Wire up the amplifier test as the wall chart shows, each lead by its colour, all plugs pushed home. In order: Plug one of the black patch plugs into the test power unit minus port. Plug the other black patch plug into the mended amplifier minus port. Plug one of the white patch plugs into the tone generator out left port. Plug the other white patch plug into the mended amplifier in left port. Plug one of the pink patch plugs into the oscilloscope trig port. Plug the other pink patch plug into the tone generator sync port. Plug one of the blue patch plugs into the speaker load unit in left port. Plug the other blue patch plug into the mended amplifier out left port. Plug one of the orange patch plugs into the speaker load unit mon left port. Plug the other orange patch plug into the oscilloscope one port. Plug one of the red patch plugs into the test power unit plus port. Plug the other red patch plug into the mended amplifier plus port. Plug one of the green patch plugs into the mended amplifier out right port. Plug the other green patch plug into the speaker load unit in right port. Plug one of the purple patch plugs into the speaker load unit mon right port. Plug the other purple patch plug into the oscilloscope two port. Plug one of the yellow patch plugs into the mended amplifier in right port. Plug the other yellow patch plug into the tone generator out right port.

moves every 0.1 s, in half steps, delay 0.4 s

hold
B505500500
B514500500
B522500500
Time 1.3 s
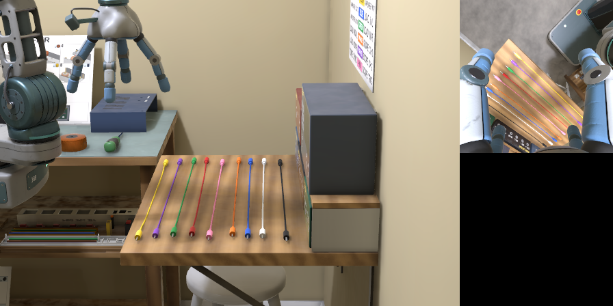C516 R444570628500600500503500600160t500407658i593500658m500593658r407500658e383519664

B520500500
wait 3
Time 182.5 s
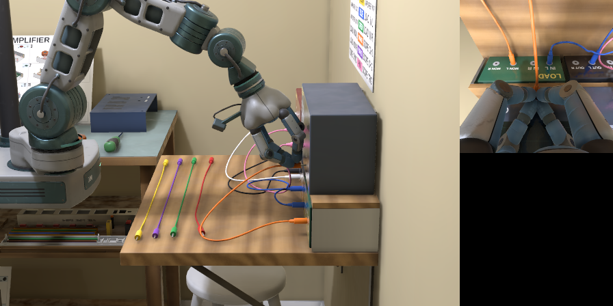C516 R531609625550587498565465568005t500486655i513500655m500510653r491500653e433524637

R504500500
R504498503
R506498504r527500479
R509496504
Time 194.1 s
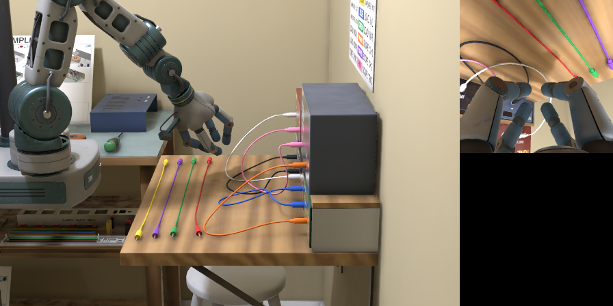C516 R490622702542580543489457590028t500476657i523500658m500524657r477500658e416521647

R492500555501462502500
R492502555500462500500
R492500555502460499500
R493502553502462499500
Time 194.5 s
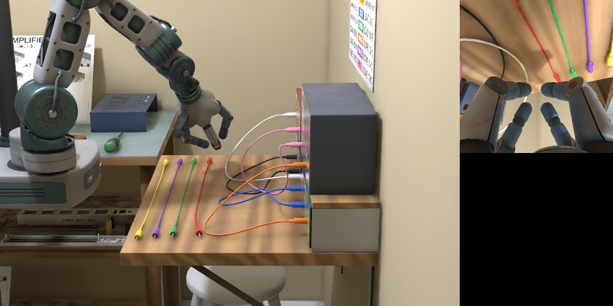C516 R488622714528580553463458583028t500476657i523500658m500524657r477500658e424522650

R494514541500470500500
R495522530500478500500
R497518517501488502500
R499510507
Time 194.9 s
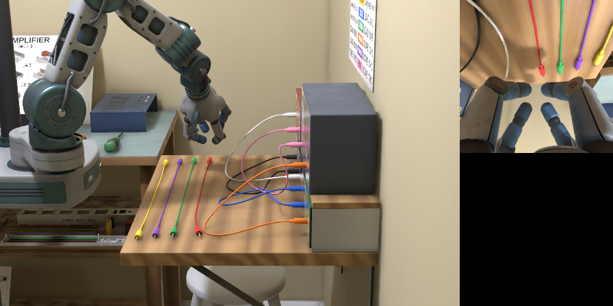C516 R486622726511580559441458569028t500476657i523500658m500524657r477500658e433525655

hold
hold
R501522506500498500500e510514506
R501544511500496500500e523524515
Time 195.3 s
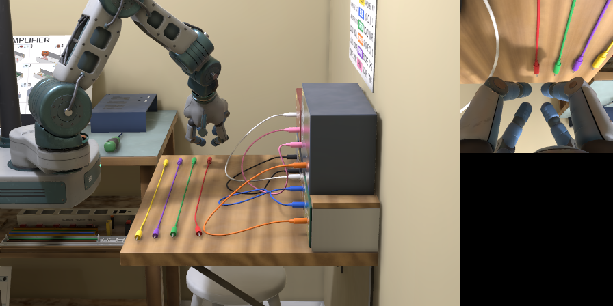C516 R485626731503580560432457560028t500476657i523500658m500524657r477500658e441528659

R501550511500496500500e527522518
R501542506e523518515
R501532502e513516507
R499522498e506510504
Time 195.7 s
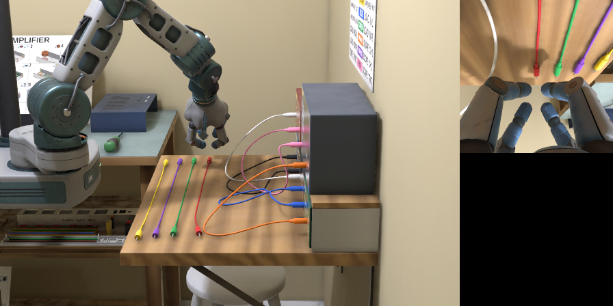C516 R485629732502580560432457559028t500476657i523500658m500524657r477500658e442529660

R499514498
R500514500
R500512500
R500510500
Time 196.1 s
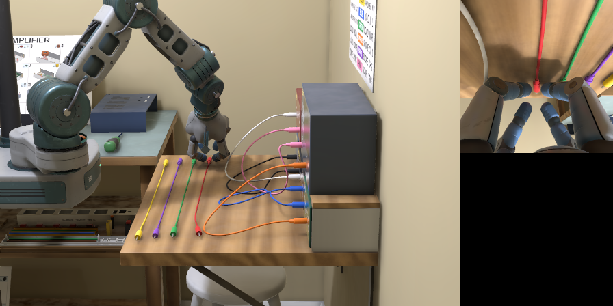C516 R485637733501580560431457558028t500476657i523500658m500524657r477500658e447534663

R498510501t500498501i503500501
R498510501t500502501i497500501m500495500r505500500
hold
Rt500502501m500495500r505500500
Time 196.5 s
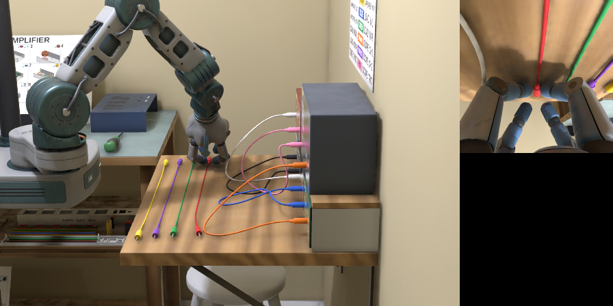C516 R485639733502580560431457558027t500478656i521500657m500524657r477500658e448535664

R498508501500500500500t500498501i501500500m500499499r502500499
Rt500508496i486500493m500484492r516500492
Rt500518490i473500483m500471482r529500482
Rt500522486i466500476m500466476r534500476
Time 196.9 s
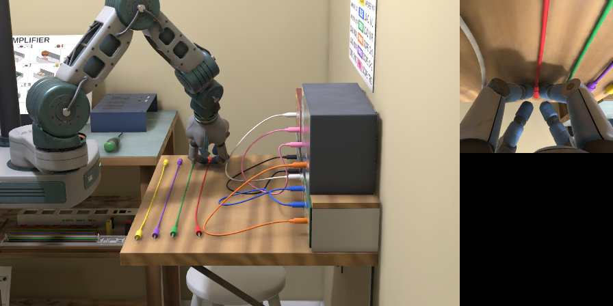C516 R485639733502580560431457558021t500481656i518500656m500521658r479500658e448535664

Rt500521488m500474481r526500481
Rt500521488i468500477m500473480r526500480
Rt500521487i468500476r526500479
Ri469500477
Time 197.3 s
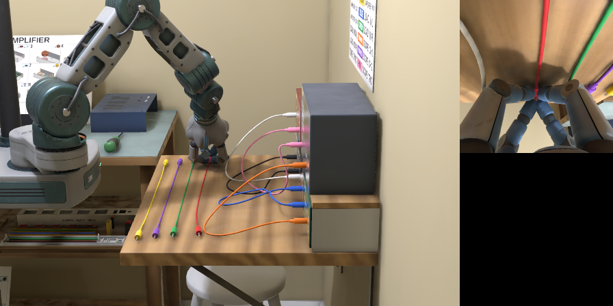C516 R485640733502580560431458558006t500484655i515500655m500509653r491500653e448535664

hold
hold
hold
R498498501
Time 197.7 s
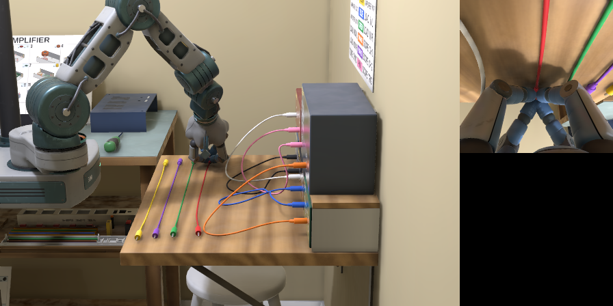C516 R485640733502580560431458558004t500486654i513500654m500509652r492500652e448535664

R498488501
R499478503t500518489i471500480m500476482r524500482
R500472500t500512494i479500487m500483489r517500489
R500470500t500507497i486500493m500491495r509500495
R502464499t500506497i488500493m500492495r508500495
R500468500
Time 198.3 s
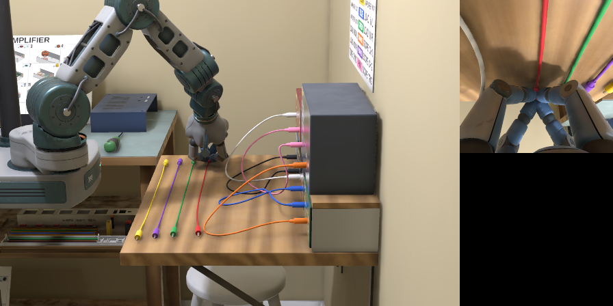C516 R485638733502580560431457558004t500486654i513500654m500509652r492500652e448535664

R500478500
R500490500
R501496502
hold
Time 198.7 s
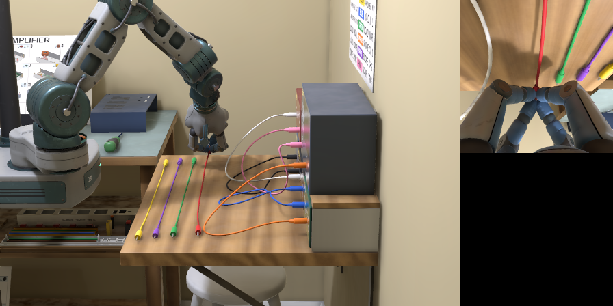C516 R485631733502580560431457559006t500485655i513500655m500510653r491500653e445532662

hold
hold
R502472499
R504442500500502500500
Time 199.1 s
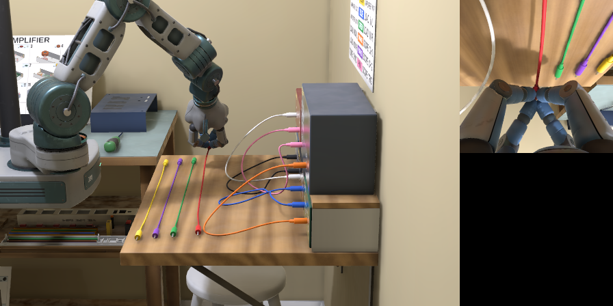C516 R485629733502580560431457558006t500485655i513500655m500510653r491500653e443530661

R512424501498514501500t500508496i486500492m500489494r511500494
R519422502498528501500
R526418503498536501500t500511494i482500489m500485491r514500491
R530418503496538502500t500513493i478500486m500481488r518500488
R534430505496538502500t500516491i475500483m500478485r521500485
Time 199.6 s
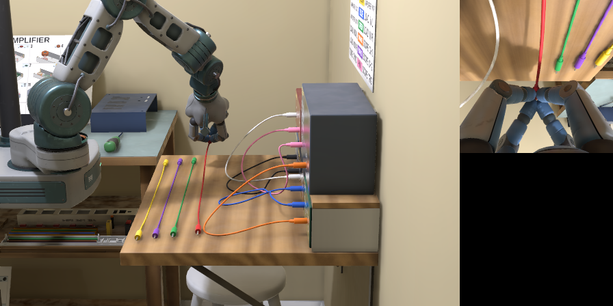C516 R485624733502580560431457559006t500485655i513500655m500510653r491500653e441528660

R538446508496538500500t500518489i472500479m500475482r524500482
R534466505497538499500t500520487i469500476m500473479r527500479
R529480504498538501500
R524490504498538501500
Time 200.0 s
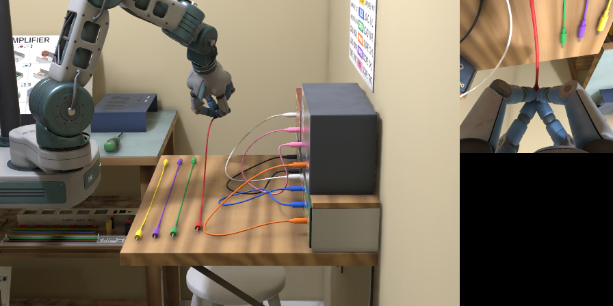C516 R491607733515581557448458574005t500486655i513500655m500510653r491500653e432523657

R525494505496538502500
R527498504496538502500t500518489i472500479m500476482r523500482
R529500504496538502500t500520487i469500476m500473479r526500479
R529502504498538501500
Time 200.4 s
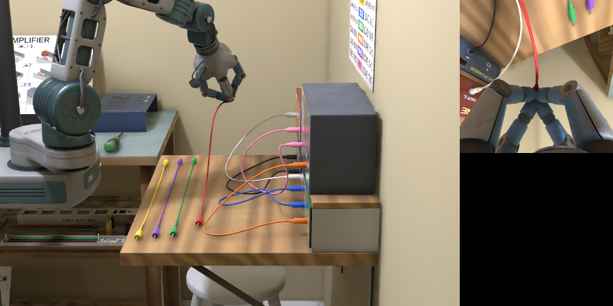C516 R498598734529582549471459586004t500486654i513500655m500509653r492500653e428521657

R527504504498538501500
R525508505498538501500
R525514505496538502500
R531538504496540502500e526522552
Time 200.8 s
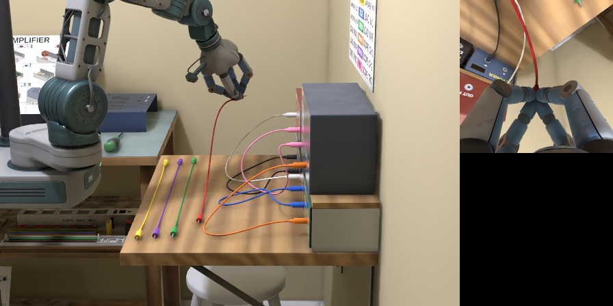C516 R504598735540584537496461592005t500486654i513500655m500509653r492500653e430521662

R538562505498538501500
R538586504499536503500
R534598505499536503500
R531598504498534501500
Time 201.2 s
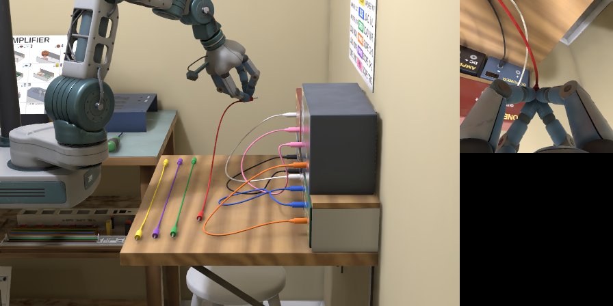C516 R510599735547585524522462590004t500486654i513500655m500509653r492500652e433522669

R529588504500530500500
R531566500500520500500
R536544500500512500500
R535530498
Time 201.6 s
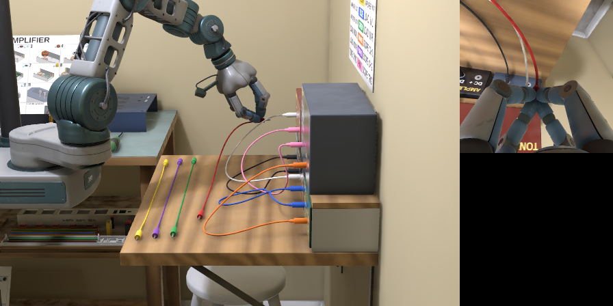C516 R518616735550586510547464581004t500486654i513500655m500509653r492500652e442529682

R533522499t500516490i474500482m500479485r521500485
R524512499t500511495i482500489m500486492r513500492
Rt500507497i487500493m500491495r508500495
R503500501
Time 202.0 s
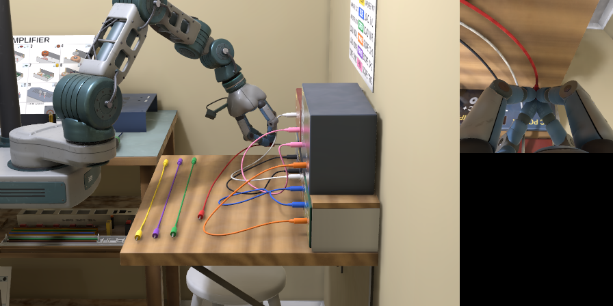C516 R525630736550586501560465572004t500486654i513500655m500509653r492500652e450536692

Rr509500495
hold
hold
R506500499500496500500
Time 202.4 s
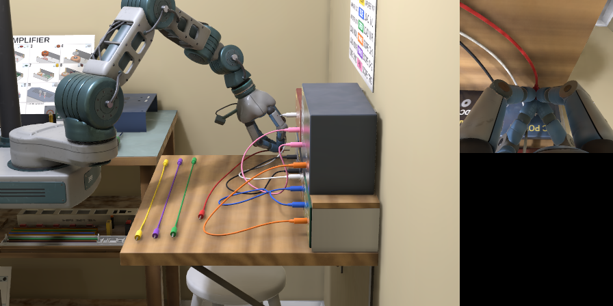C516 R530633735550586500560465572005t500486655i513500655m500510653r491500653e453539694

R515500499500494500500
R517500498
R513500498
R509500500
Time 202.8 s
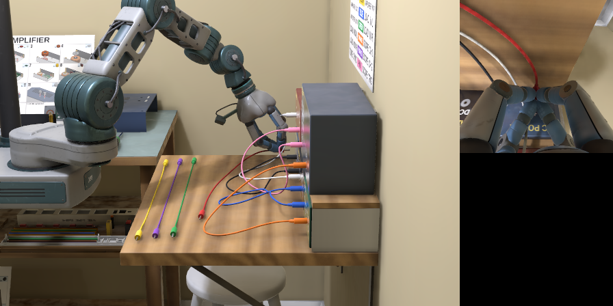C516 R530633736550586501560464572006t500485655i513500655m500510653r491500653e453539694

R509500500
R509500500
R509500500
R507500501
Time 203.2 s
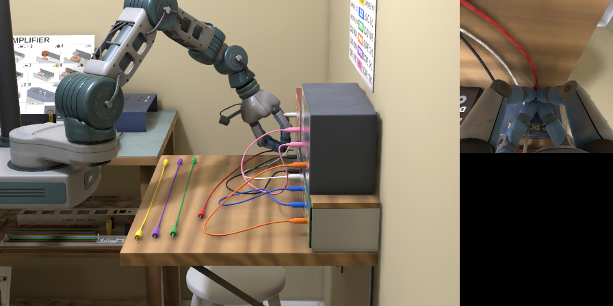C516 R533633735550586502558465573006t500485655i513500655m500510653r491500653e455540693

R507500501
R506498499t500511495i483500490m500486492r514500492
Rt500513493i479500487m500482489r517500489
Rt500516491i475500484m500479486r521500486
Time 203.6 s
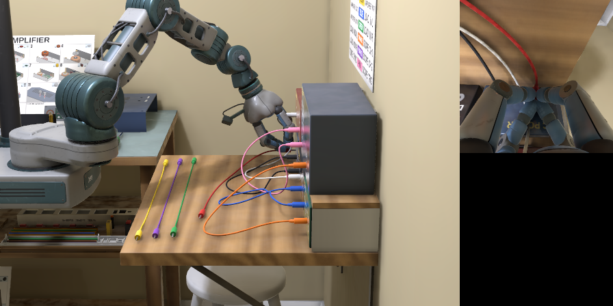C516 R534633735550586502558465573006t500485655i513500655m500510653r491500653e456540694

Rt500518489i472500481m500475483r524500483
Rt500521487i469500477m500472480r527500480
R506498499t500522486i467500475m500471478r528500478
R510498497500500496500
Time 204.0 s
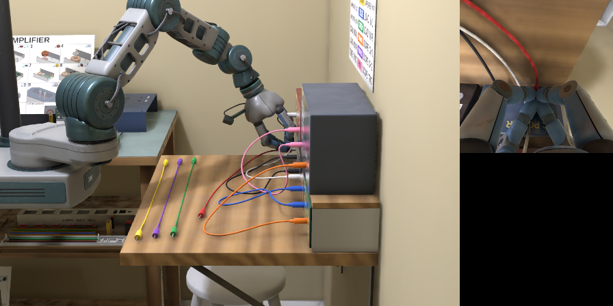C516 R535633735550587502558465573005t500486655i513500655m500510653r491500653e456540694

R514496497500500487500
R514496497501502475500
R512496496501502466500
R516498496500500460500
